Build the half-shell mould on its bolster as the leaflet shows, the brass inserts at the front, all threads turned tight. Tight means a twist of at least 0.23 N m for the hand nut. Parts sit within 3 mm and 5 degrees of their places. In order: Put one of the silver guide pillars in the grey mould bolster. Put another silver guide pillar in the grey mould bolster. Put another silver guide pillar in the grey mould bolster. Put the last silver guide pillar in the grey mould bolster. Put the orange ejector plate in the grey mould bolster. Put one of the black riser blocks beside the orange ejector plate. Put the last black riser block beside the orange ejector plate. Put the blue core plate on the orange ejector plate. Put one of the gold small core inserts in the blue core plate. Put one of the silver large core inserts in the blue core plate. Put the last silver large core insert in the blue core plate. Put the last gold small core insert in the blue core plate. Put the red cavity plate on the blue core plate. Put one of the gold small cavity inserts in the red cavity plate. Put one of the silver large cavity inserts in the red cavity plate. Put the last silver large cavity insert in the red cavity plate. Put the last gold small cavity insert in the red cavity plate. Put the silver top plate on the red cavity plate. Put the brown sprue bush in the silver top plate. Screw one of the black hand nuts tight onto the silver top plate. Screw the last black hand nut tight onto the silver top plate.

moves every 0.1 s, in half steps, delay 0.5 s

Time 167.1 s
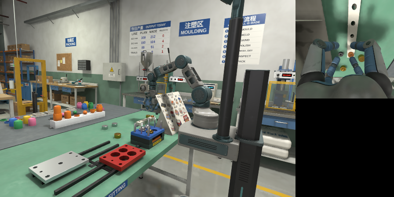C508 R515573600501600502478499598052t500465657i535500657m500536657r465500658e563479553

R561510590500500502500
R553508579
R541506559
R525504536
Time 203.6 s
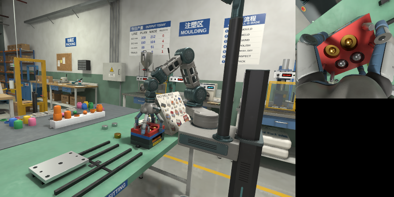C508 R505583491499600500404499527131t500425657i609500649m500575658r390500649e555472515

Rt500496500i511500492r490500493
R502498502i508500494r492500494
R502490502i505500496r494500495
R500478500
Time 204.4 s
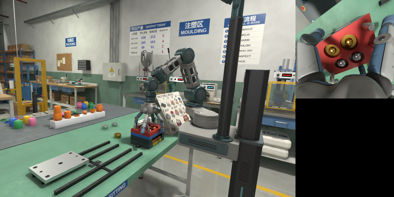C508 R505581491499600500404499527150t500415657i623500639m500585658r377500640e556471515

R500448500
R500466500
hold
hold
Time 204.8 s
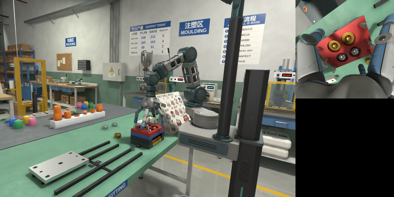C508 R505569491499600500404499527150t500415657i624500639m500585658r376500639e561469518

R500500500
hold
hold
Ri499500501r501500501
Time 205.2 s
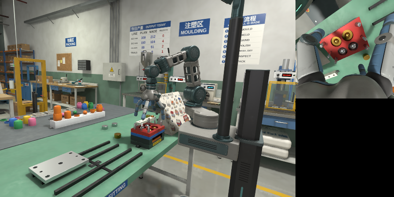C508 R505563491499600500404499527150t500415657i624500638m500585658r376500639e564467520

Rt500498500i492500506m500503500r508500506
Rt500494500i481500513m500506500r519500513
Rt500492500i474500516m500508500r526500516
Ri477500513r523500513
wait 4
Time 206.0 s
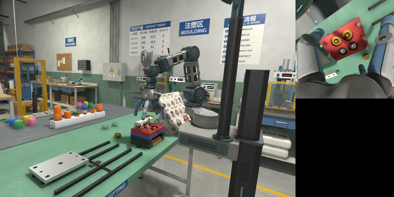C508 R505563491499600500404499527160t500409657i608500650m500590658r392500650e564467520

R498488500t500512500i487500500m500488500r512500500
R494480501500498500500r512500500
R475484504500496500500t500511500i489500500m500489500r511500500
R454498511500494500500t500511499i489500499m500490499r511500499
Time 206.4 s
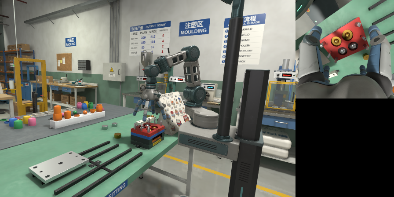C508 R505563491499600500404499527160t500407657i594500657m500593658r406500657e564467520

R427514513500490500500t500512500i488500500m500490500r511500500
R412528517500488500500t500512500i489500500m500490500r511500500e426530482
R406534518502488500500t500512500i488500500m500489500r512500500
R406536520502486500500t500512500i488500500m500489500r512500500
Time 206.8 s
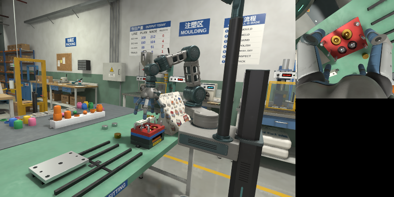C508 R502560492499600500403499525142t500420658i581500658m500581658r419500658e564467520

R402536519500486500500t500512500i488500500m500490500r512500500
R402538519500486502500t500512500i488500500m500489500r512500500
R406540518500488502500t500512500i488500500m500489500r512500500
R412544517502488502500t500512500i488500500m500489500r512500500
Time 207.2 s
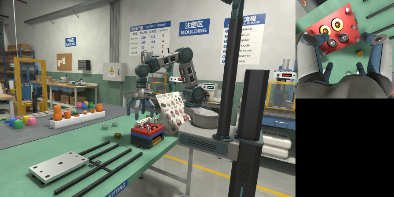C508 R484565495500600500401500517114t500436658i567500658m500569658r432500658e549472517

R431554512502490502500t500512500i488500500m500488500r512500500
R456562507t500505500i488500500m500488500r512500500
R481552505500498502500t500505500i495500500m500487500r505500500
R494534501i494500500m500494500r506500500
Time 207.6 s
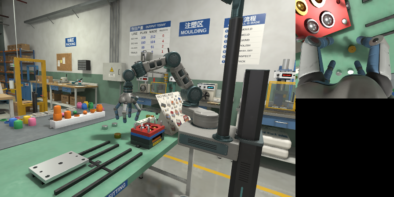C508 R466572499501600500400501508090t500449658i555500658m500558658r445500658e531480515

R500516500t500501500i498500500m500498499r502500500
Rt500505499i491500498m500493498r509500498
Rt500501500i499500500m500497500r502500500
Rm500498500
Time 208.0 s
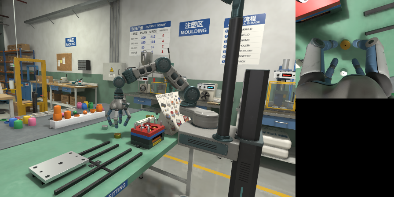C508 R456584501501600500400501504063t500460658i542500658m500542658r457500658e520488513

hold
Ri501500500
hold
hold
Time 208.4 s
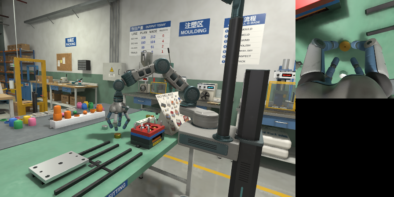C508 R456586501500600500400500503055t500463657i536500657m500538657r463500657e520489513

R500510500
R500522500
R500540498
R500552498
R500548500
R498532500
R500514500
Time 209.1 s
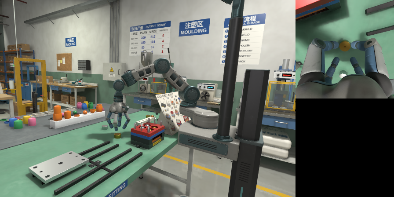C508 R456587501500600500400500504057t500462658i538500657m500538657r462500658e519489513

hold
hold
R500500500
hold
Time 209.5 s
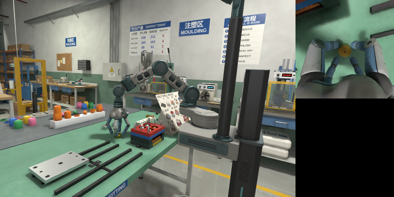C508 R456596501500600500400500504057t500462658i538500657m500538657r462500658e516493513

Rt500512500i489500500m500488500r512500500
hold
Rt500511500i488500500m500488500r512500500
Rt500501500i495500500m500498500r503500500
Rt500506498i494500498m500492497r508500497
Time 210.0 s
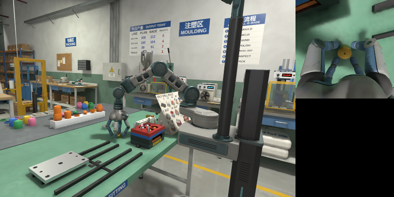C508 R456598501500600500400500504057t500462658i538500657m500538657r462500658e516493512

Rt500514494i482500492m500481491r520500491
R500494500t500520490i473500485m500471485r529500484
R500482500i474500486m500472486r528500485
R500460500i474500486r528500485e516488504
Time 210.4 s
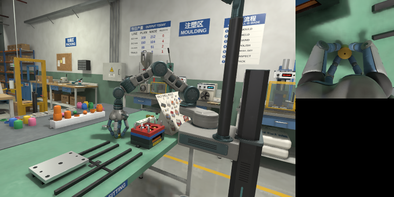C508 R456598501500600500400500504038t500472658i529500658m500529658r471500658e516493512

R500436500t500521490i471500484m500469483r531500483e523476506
R500416500i469500483m500467482r532500482e525472506
R500410500r533500482
R513418508500498500500
R536436526500494500500
R561454524500492500500
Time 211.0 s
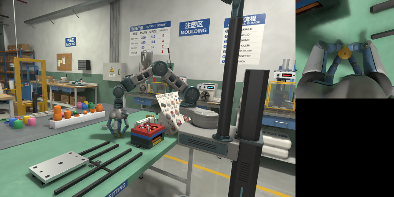C508 R456590501500600500400500504037t500473657i528500657m500529658r472500658e518491513

R580468506500490500500
R590478478500488498500
R594482456500488498500
R593482446500490498500
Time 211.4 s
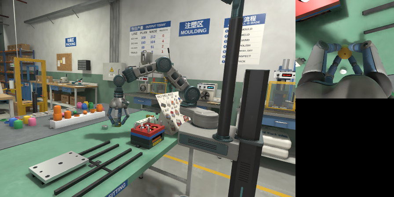C508 R459574503500600500400500501037t500473657i528500657m500529658r472500658e526484515

R594482444500490498500
R594480444500488498500
R594480444498488500500
R585490448498490500500
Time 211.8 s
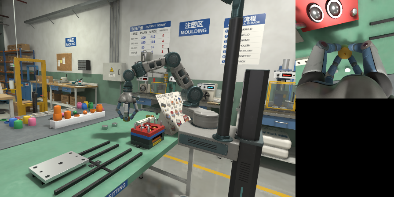C508 R474569501500600500400500495037t500473657i528500657m500529658r472500658e541475517

R571506458500492498500
R547520471500494498500
R523524485
R509520495
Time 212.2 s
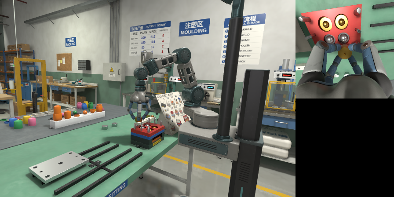C508 R496565488499600500401499486037t500473657i528500657m500529658r472500658e556470516

R502510500
hold
hold
hold
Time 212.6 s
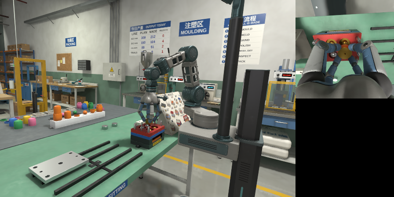C508 R507568482499600500402499482037t500473657i528500657m500529658r472500658e560468516

hold
R498508500
R498520500
R500526500e491512491
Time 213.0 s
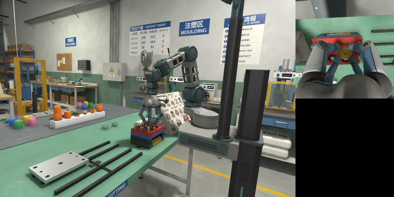C508 R507570482500600500402500482037t500473657i528500657m500529658r472500658e560469515

R500524500
R502520502
R500516500
R500508500
R500502500
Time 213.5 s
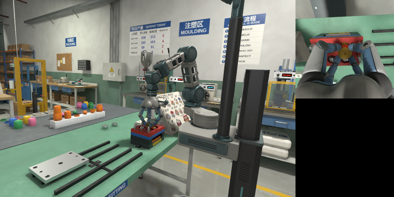C508 R507574482500600500402500482037t500473657i528500657m500529658r472500658e558470514

hold
hold
R500500500t500516493i476500488m500474487r526500487
Rt500506498i491500497m500491497r509500497
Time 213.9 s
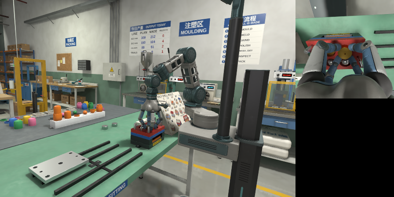C508 R507577482500600500402500482037t500473657i528500657m500528658r472500658e557471513

Rt500499500i501500500m500501500r499500500
Rt500497500i503500500m500503500r497500500
Rt500495500i505500500m500505500r495500500
Rt500494500i506500500m500506500r493500500
hold
Rm500502500
R500498500i501500500
R500488500r500500499
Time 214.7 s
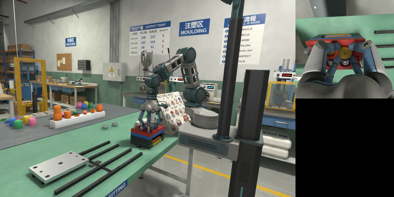C508 R507577482500600500402500482044t500469657i531500658m500532658r469500658e557471513

R500474500
R498456502r501500500
R493446505
R477462519
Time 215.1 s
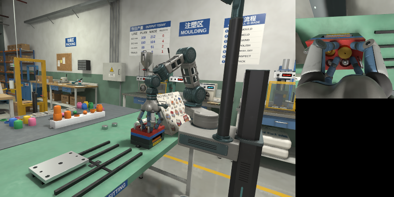C508 R507577482500600500402500482052t500464658i536500658m500536658r463500658e557471513

R458488534500498498500
R435510551
R420520558
R414522562
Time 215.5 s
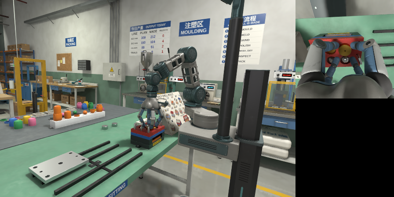C508 R506570482499600500402499482052t500464658i536500658m500536658r464500657e560469515

R410522561
R408522559500498502500
R408522559
R410522559502498502500e433544512
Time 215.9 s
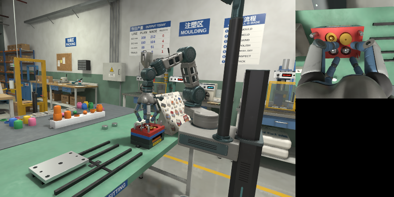C508 R494569492501600500402501481052t500464658i536500658m500536658r464500658e553471516

R410522559e433548514
R410522561e431546516
R406524558500498502500e423542514
R406524556e425548515
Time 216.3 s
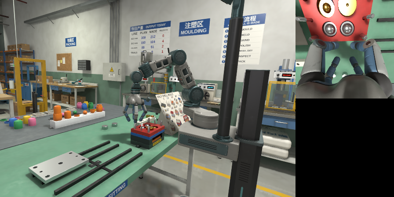C508 R475574504501600499402501480052t500464658i536500658m500536658r464500658e538477518

R408522557
R410522559502498502500
R408522557
R413520551
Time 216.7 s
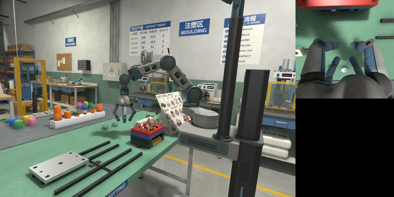C508 R457578517501600500402501479052t500464658i536500658m500536658r464500658e523486521

R424518547
R446512534
R466508521
R483502507
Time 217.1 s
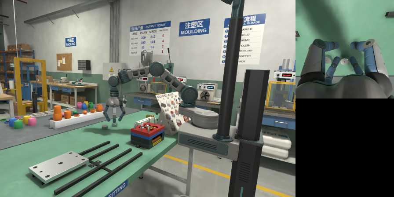C508 R438583529501600500403501478052t500464658i536500658m500536658r464500658e507499524

hold
R498500500
hold
hold
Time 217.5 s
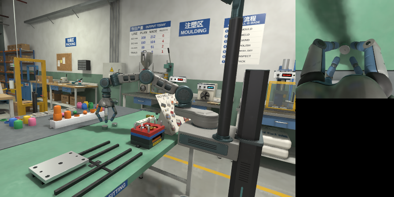C508 R426586537501600500403501478052t500464658i536500658m500536658r464500658e496509525

hold
R500510500t500497500i503500500m500503500r497500500
R500522500
R500542502
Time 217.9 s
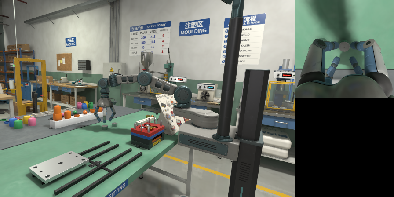C508 R425586537500600500403500478052t500464658i536500658m500536658r464500658e496510525

R500552502500498500500
R500546500
R500532500e499522504
R500516500e502512502
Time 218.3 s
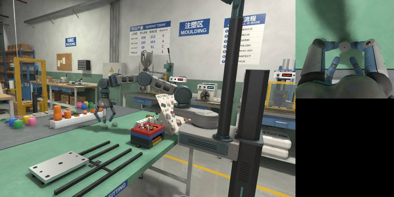C508 R425589537500600500403500478057t500462658i538500658m500538658r462500658e495510525

Re500506502
hold
hold
hold
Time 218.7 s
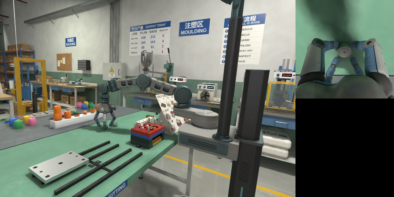C508 R425597537500600500403500477058t500461658i539500658m500539658r461500658e494515525

Rt500512500i487500500m500487500r513500500
hold
Rt500512500i488500500m500488500r512500500
Rt500505498i492500497m500492497r508500497
Rt500512493i481500490m500480490r519500490
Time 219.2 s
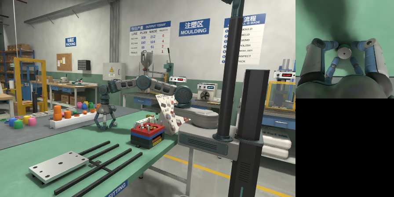C508 R425598537500600500403500477058t500461658i539500658m500539658r461500658e494516526

Rt500517490i473500485m500472484r528500484
R500492500
R502480498t500519491i471500484m500470483r530500484
R514464490r530500483
